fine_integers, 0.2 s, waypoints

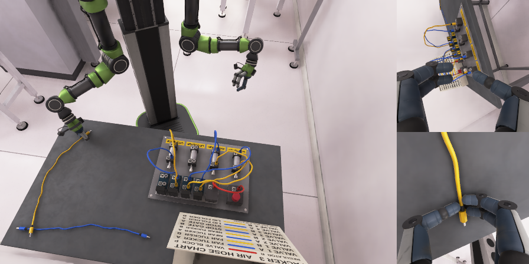R 236 -495 0, 0 0 -100, -90 -43 0, 5, tips 0 -13 129, 12 7 131, -12 12 131. L 374 329 182, 50 -78 -38, 0 44 -90, 31, tips 0 24 129, 12 -24 130, -12 -24 130. Base. Camera 1018 -181 1073, -46 22 -86, 39 92 2
23604,-49454,48,26521,-16813,-18,536,0,-1303,12918,1151,702,13126,-1152,1183,13106,37395,32944,18219,-3723,22662,-14200,3074,0,2427,12938,1151,-2358,13016,-1152,-2358,13016,0,0,0

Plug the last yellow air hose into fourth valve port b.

23634,-49430,-70,26526,-16807,-45,403,0,-1396,12989,1151,102,13026,-1151,1164,13111,37427,32930,18214,-3721,22661,-14199,3110,0,2435,12953,1152,-2382,13027,-1151,-2382,13027,4,2,3
